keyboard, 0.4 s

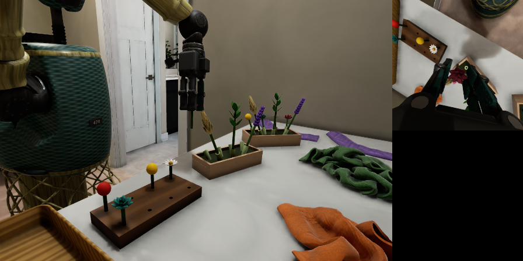R -9 127 689, 0 97 -25, 44 23 87, 35. Camera 334, 1 29 96, 100 -2 0

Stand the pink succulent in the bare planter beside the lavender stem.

> d69 f7 w66 k5 x2
